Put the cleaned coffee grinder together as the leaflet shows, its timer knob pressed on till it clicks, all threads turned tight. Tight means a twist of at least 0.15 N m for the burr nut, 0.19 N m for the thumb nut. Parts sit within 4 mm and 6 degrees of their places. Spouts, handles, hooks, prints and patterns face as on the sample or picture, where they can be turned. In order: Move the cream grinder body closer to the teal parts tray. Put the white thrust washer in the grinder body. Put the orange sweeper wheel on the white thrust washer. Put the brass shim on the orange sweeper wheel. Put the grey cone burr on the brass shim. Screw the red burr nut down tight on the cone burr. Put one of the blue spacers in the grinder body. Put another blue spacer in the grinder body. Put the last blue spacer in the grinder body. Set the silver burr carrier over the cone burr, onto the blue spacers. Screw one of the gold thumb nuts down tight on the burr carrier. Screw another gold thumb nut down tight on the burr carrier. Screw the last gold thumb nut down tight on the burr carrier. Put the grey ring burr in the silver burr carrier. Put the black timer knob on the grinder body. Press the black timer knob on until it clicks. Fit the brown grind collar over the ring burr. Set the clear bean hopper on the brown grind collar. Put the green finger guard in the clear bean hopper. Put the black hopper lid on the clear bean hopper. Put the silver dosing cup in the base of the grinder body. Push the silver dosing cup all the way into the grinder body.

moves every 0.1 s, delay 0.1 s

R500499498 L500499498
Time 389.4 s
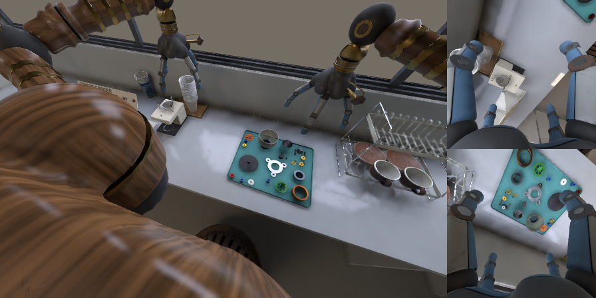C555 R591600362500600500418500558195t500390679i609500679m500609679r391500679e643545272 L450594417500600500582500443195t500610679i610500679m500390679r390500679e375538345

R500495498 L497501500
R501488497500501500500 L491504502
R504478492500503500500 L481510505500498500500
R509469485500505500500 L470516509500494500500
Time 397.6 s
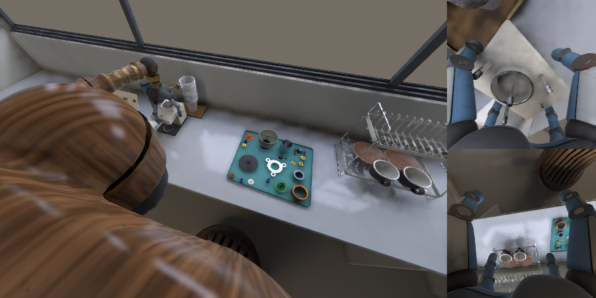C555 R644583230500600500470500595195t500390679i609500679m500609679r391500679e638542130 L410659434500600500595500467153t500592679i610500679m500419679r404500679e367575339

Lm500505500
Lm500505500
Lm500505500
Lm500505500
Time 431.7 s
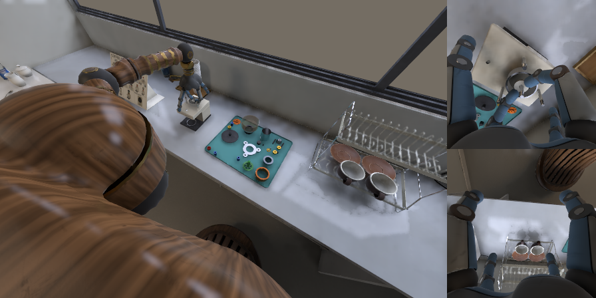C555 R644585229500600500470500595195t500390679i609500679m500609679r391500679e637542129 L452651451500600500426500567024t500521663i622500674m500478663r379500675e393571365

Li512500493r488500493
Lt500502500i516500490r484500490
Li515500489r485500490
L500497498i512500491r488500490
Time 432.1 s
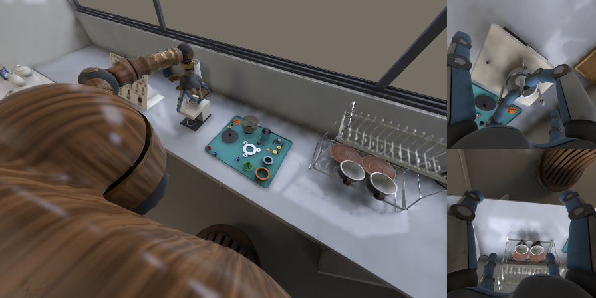C555 R644585229500600500470500595195t500390679i609500679m500609679r391500679e637542129 L452651451500600500426500567029t500524663i634500667m500476663r367500668e393571365

L500491498i509500493r490500492
L501483499t500499500i506500495r492500494e500490500
L503475499e501485501
L512469497500502500500i501500499e505484504
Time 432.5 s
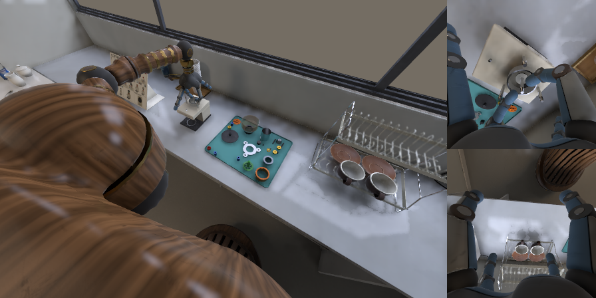C555 R644585229500600500470500595195t500390679i609500679m500609679r391500679e637542129 L453646451500600500426500567029t500524663i644500659m500476663r354500658e393567365

L526465495500507500500i503500497e512482509
L539471493500511500500e519486513
L548485492500514500500e524493515
L552499491500516500500e529500518
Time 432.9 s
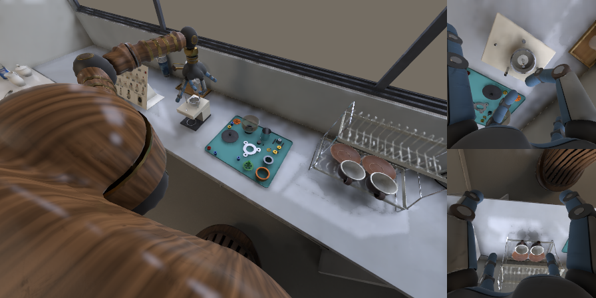C555 R644584230500600500470500595195t500390679i609500679m500609679r391500679e638542129 L466633449500600501435500576029t500524663i644500659m500476663r355500659e400560370

L552509491500516500500e532506518
L551514492500515500500e532509516
L551515492500515499500e533510515
L550516491500515499500e534511514
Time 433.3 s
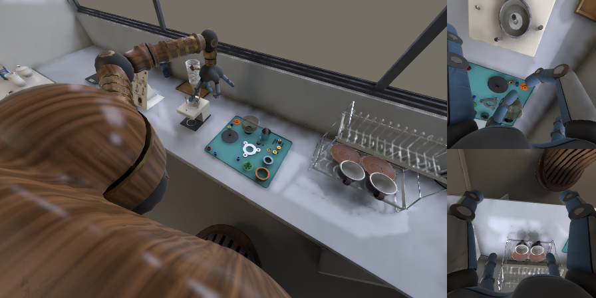C555 R643585229500600500470500595195t500390679i609500679m500609679r391500679e637542129 L489638445500600500455500589029t500524663i644500660m500476663r355500659e413564376

L549519491500515500500r498500498e536511513
L546524492500516500500e537513512
L543529493501516499500
L537535494501515499500
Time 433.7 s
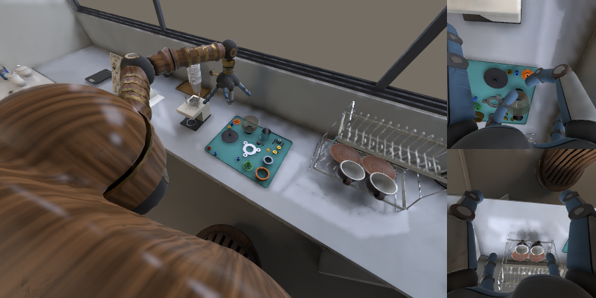C555 R643585229500600500470500595195t500390679i609500679m500609679r391500679e637542129 L511648442500600500478500598029t500524663i644500660m500476663r356500659e428569381

L529542495500515500500
L520543496501512499500e522522502
L511539497501507499500
L503529499
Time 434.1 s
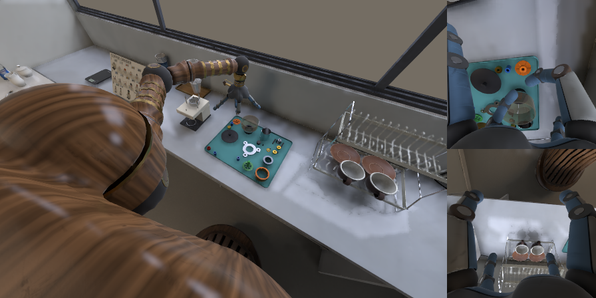C555 R643585229500600500470500595195t500390679i609500679m500609679r391500679e637542129 L523666440500600500498500600029t500524663i644500660m500476663r356500659e438579382

L500518499
L498508499
hold
L499500500
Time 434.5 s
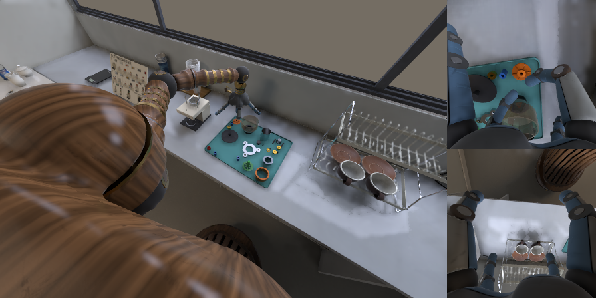C555 R643585229500600500470500595195t500390679i609500679m500609679r391500679e637542129 L524673440500600500499500600029t500524663i644500660m500476663r356500659e439582382

hold
hold
hold
hold
L497499500
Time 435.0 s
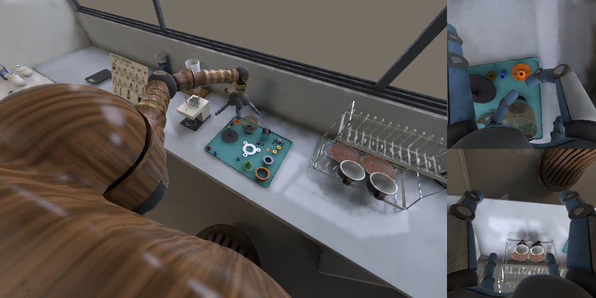C555 R643585229500600500470500595195t500390679i609500679m500609679r391500679e637542129 L524673440500600500499500600029t500524663i644500660m500476663r356500659e439582382

hold
hold
hold
L499505499
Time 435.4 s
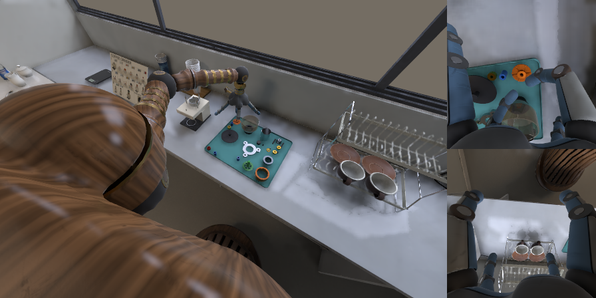C555 R643585229500600500470500595195t500390679i609500679m500609679r391500679e637542129 L523673441500600500499500600029t500524663i644500660m500476663r356500659e438583382

L499512499
L498520499
L498524500e508511499
L498520500
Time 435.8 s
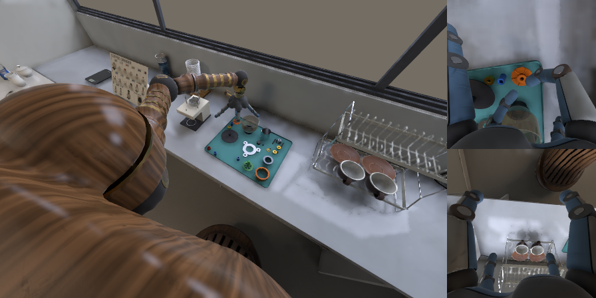C555 R643585229500600500470500595195t500390679i609500679m500609679r391500679e637542129 L523682441500600500499500600029t500524663i644500660m500476663r356500659e440587381

L499513499
L499509499
L499507499
hold
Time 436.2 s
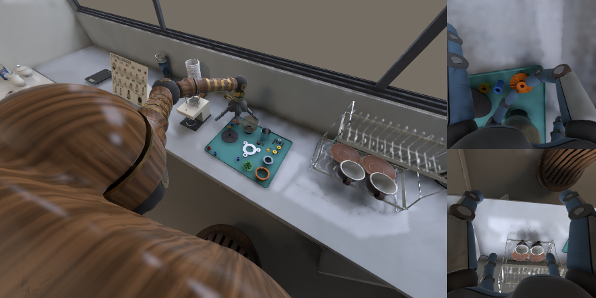C555 R643585229500600500470500595195t500390679i609500679m500609679r391500679e637542129 L523687441500600500499500600029t500524663i644500660m500476663r356500659e441589381

hold
L499499500t500498500i502500498m500503500r498500498
Lt500495500m500505500
hold
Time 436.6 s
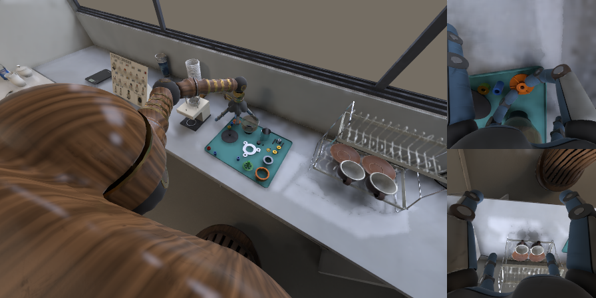C555 R643585229500600500470500595195t500390679i609500679m500609679r391500679e637542129 L523687441500600500499500600024t500522663i643500660m500478663r357500660e441590381

Lt500495500m500505500
Lt500495500m500505500
Lt500500501m500502500
Lt500499498i502500498m500503497r498500498
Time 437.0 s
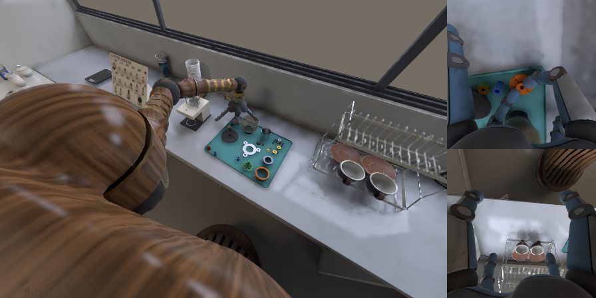C555 R643585229500600500470500595195t500390679i609500679m500609679r391500679e637542129 L523687441500600500499500600017t500518664i643500661m500481664r357500660e441589381

Lt500497497i498500501m500506495r502500502
Li495500504m500505496r506500504
Li495500504r507500505
Li497500502r505500504
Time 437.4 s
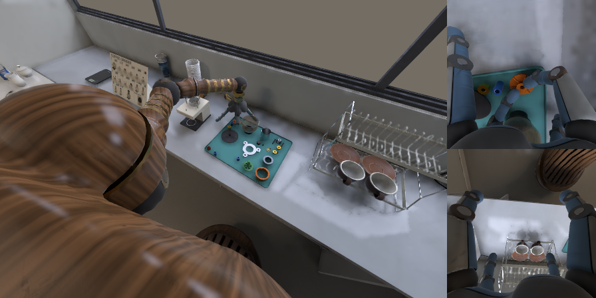C555 R643585229500600500470500595195t500390679i609500679m500609679r391500679e637542129 L523687441500600500499500600017t500518662i635500667m500481663r366500667e441589381

L499497499i498500501r501500501
L499493499m500506496r499500499
L499489500m500504498
L499486500t500499499i506500496m501503499r498500498
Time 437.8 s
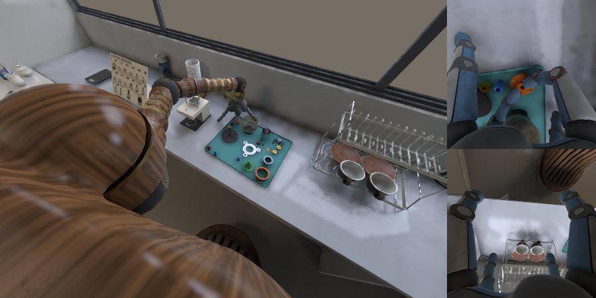C555 R643585229500600500470500595195t500390679i609500679m500609679r391500679e637542129 L523684441500600500499500600016t500517662i627500672m500482662r368500669e440588381

L499486499i508500494r499500499
L499488499i508500494r501500500
L499492499t500498499i506500495r502500501
hold
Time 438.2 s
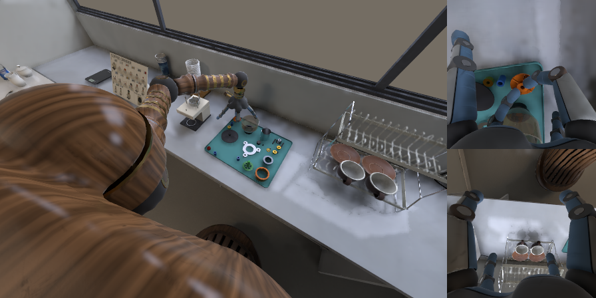C555 R643585229500600500470500595195t500390679i609500679m500609679r391500679e637542129 L523680441500600500499500600016t500518662i631500669m500482663r369500669e439586381

hold
hold
L499494500
L499486500e501490502
L499475499
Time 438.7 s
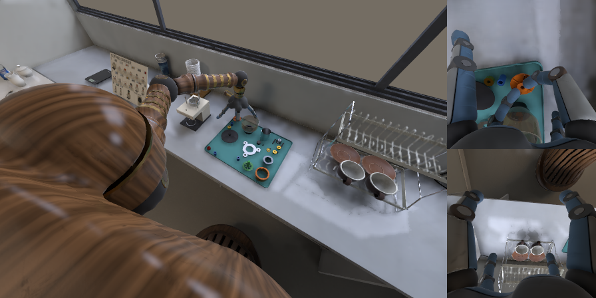C555 R643585229500600500470500595195t500390679i609500679m500609679r391500679e637542129 L523678441500600500499500600016t500517663i631500669m500482663r369500669e439584382

L499465499
L496458500
L493453500e495476503
L487452501e491473502
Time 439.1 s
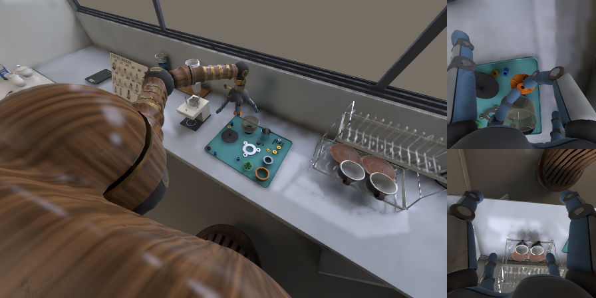C555 R643585229500600500470500595195t500390679i609500679m500609679r391500679e637542129 L522662441500600501499499600016t500517663i631500669m500482663r369500669e435575382

L479454502e486474500
L471460503m500504498
L465465505t500497498i505500496m500504497r502500501
L459473506i504500497m500505497r504500502
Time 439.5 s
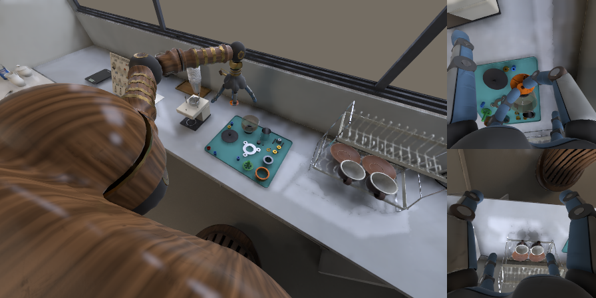C555 R643584229500600500470500595195t500390679i609500679m500609679r391500679e637542129 L512642442500600501499499600016t500517663i631500669m500482663r369500669e424564381

L456479506t500496498i503500498r506500503e473487491
L453485506i502500498r506500503
L451488506t500497498i503500498m501504497r503500502
L451491506t500498499i504500497r498500499
